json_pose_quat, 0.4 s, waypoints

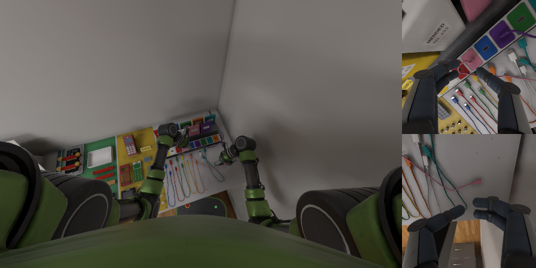R 361 -123 105, 0 0 -100, 35 -94 0, 13, tips 0 -15 130, 12 14 131, -12 14 131. L 467 132 96, 24 6 -97, -42 -89 -16, 30, tips 0 22 146, 12 -25 147, -12 -26 147. Base. Head 3 62. Camera 98 3 953, 47 2 -88, 5 -100 0
{"right": {"position": [0.361, -0.123, 0.105], "rotation": [0.001, 0.984, 0.176, -0.001], "gripper": 0.013, "thumb": [0.000, -0.015, 0.130], "index": [0.012, 0.014, 0.131], "middle": [-0.012, 0.014, 0.131]}, "left": {"position": [0.467, 0.132, 0.096], "rotation": [0.057, -0.966, 0.224, -0.113], "gripper": 0.030, "thumb": [0.000, 0.022, 0.146], "index": [0.012, -0.025, 0.147], "middle": [-0.012, -0.026, 0.147]}, "base": [0.000, 0.000, 0.000], "head": [0.049, 1.080]}

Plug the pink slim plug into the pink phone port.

{"right": {"position": [0.360, -0.123, 0.105], "thumb": [0.000, -0.016, 0.130], "index": [0.012, 0.014, 0.130]}, "left": {"position": [0.399, 0.152, 0.163], "rotation": [0.118, -0.935, 0.279, -0.182], "gripper": 0.026, "index": [0.012, -0.022, 0.147], "middle": [-0.012, -0.021, 0.147]}, "head": [0.048, 1.079]}
